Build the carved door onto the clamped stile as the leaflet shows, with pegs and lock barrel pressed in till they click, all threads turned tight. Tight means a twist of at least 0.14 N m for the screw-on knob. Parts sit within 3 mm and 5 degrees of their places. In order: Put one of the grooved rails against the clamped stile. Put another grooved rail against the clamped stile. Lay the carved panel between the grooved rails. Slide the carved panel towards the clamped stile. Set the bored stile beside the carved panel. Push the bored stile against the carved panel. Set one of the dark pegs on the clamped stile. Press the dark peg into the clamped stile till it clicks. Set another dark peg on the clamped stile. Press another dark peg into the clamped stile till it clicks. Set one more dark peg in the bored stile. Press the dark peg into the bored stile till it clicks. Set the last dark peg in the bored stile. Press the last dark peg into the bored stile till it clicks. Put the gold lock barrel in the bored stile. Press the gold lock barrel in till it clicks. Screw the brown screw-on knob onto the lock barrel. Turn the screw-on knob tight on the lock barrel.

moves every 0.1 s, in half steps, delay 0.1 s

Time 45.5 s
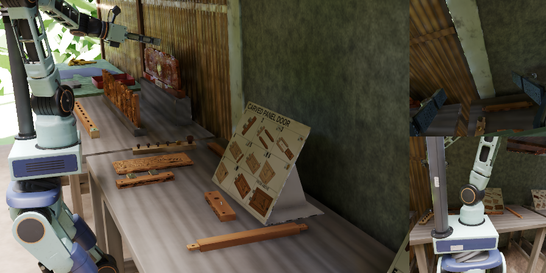C515 R448554801587528541542500409138e362504694

hold
R501500502
R504504507499498503500
R508508516500496504500
R513514527499494507500
R518520536498492510500
R522526545499488512500
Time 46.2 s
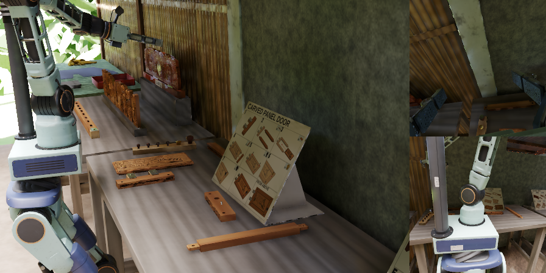C515 R451556805584532543545501411138e364502699

R526530554500486513500
R534534559500484518500
R539538561500482518500
R543542561502482517500
R545544560501480520500
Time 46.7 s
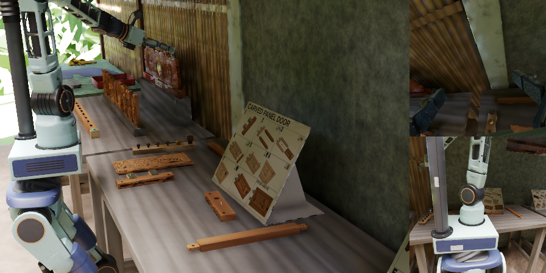C515 R460566820572544554556508418138e370500715

R551548558501478520500
R554548551502478517500
R555552544500478518500
R555550535500476518500e547518582
R554552525499474516500e550524583
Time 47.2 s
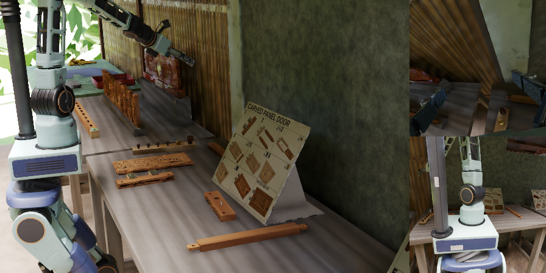C515 R476581834549556567570521432138e383503736

R551554513496472515500e553530581
R548560499493472512500e559536578
R545566487491468509500e560544573
R540570473486462503500e566550566
R536576460483456497500e570556557
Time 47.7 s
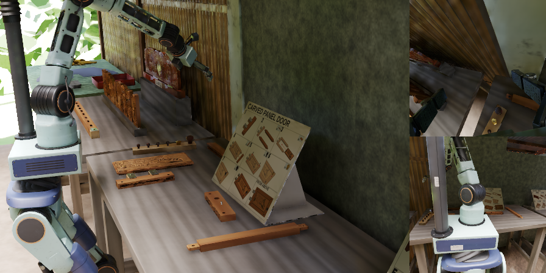C515 R488596833524565572583524450138e399513756

R531578449485452492500e574558546
R525580441488448488500e575560534
R522578436490448485500e575558521
R517572436493450486500e570556510
R511560441498456487500e562550503
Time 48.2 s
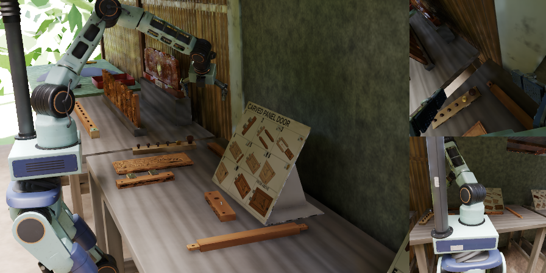C515 R495617818498573568599511492138e419529764

R508550447501462488500e554542496
R506544453502466490500e546538493
R504536458503472492500e539534494
R501530466504478494500
R501520475503484496500
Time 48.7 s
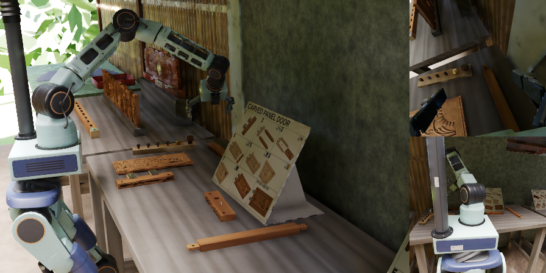C515 R496630804481574565597501526138e431539762

R500514482502488499500
R500508491502494499500
hold
hold
R505510502500500500460
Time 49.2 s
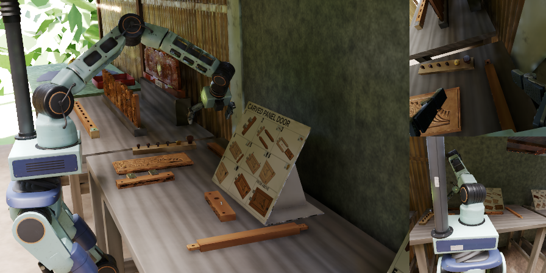C515 R496632801479573565595500532138e433540761

R513524503500500500460
R524546504500500500460
R534562506500500500460
R538570508500500500460
R536566509500500500460
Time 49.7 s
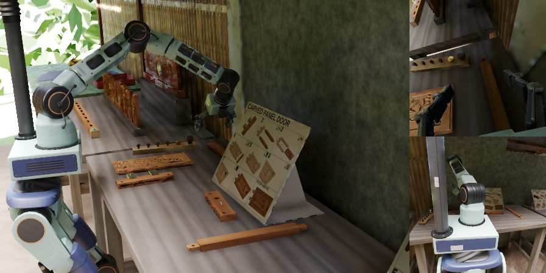C515 R502643802478573565595500532098e441552761

R525548506500502500466
R517530503
R508514503
R503504501
hold
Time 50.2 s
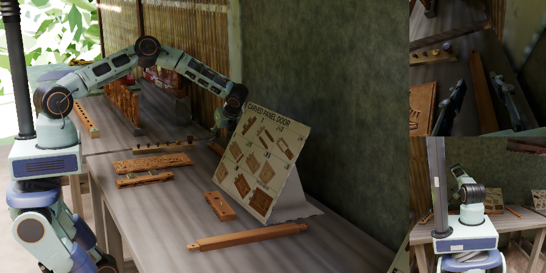C515 R507653803478573565595501532056e445560760

hold
R496506506
R494514514
R491524522
R492530524
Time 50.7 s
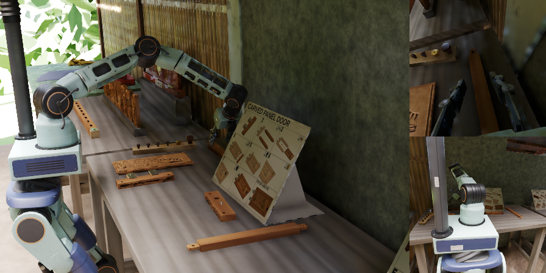C515 R506656806478573565595500532056e445561761

R493530521
R495528516
R497522508
R498514505
hold
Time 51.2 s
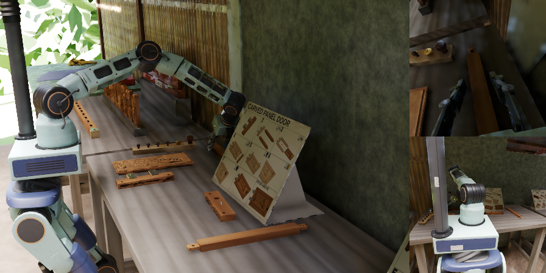C515 R505662810478573565595500532056e445565763

hold
R499500498499500498468
hold
R500500500500500500500
hold
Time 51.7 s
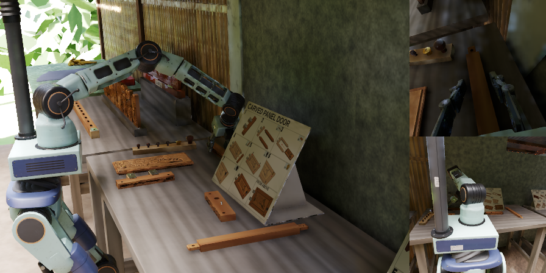C515 R504662810479573565595500532056e445565763

hold
hold
hold
hold
hold
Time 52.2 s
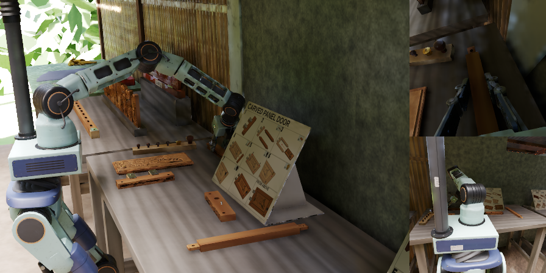C515 R504662810478573565595500532035e445565763

hold
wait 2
R500494500e496500506
R500486500
R497472499
R494458496
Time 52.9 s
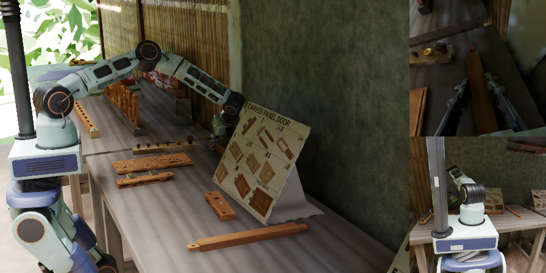C515 R504659810478573565595500532035e444563764

R486444494
R474436488
R459440480
R446452475
R435472472
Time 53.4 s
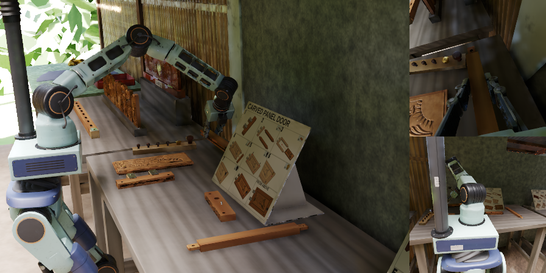C515 R495645806479573565595499531035e436547764

R432488471
R448498476
R468500485
R485502492
hold
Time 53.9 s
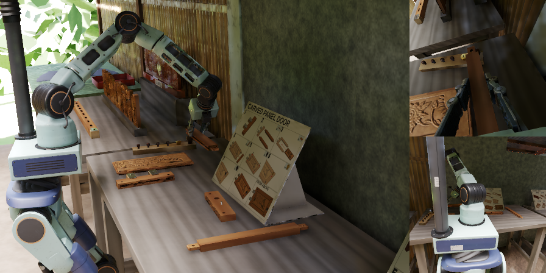C515 R483643801479573565595500531035e429538763

hold
hold
hold
B499498500
B498495500
R499498498 B497491500
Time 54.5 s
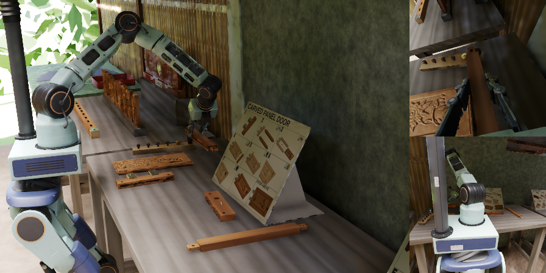C515 R483643801478573565595500532035e429538762

B496488500
B494485500
B493481500
B491477500
B490475500
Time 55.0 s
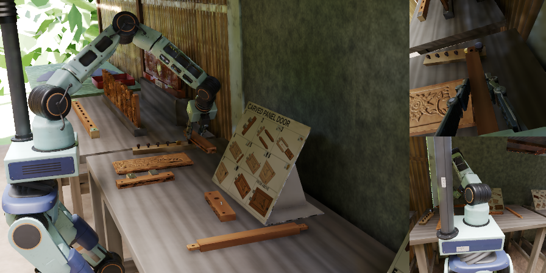C515 R482643792478573565595500532035e428538753

B490473499
B489470499
B488468500
B487465500
B487464500
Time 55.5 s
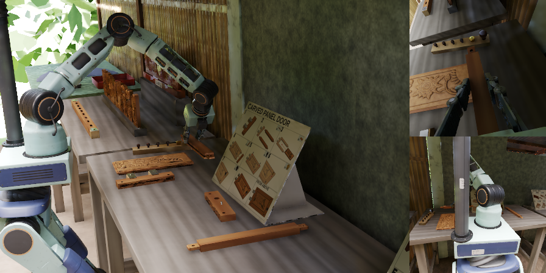C515 R479643775478573565595500532035e425538735

B486464500
B485462500
B485462499
B486461499
B486462500
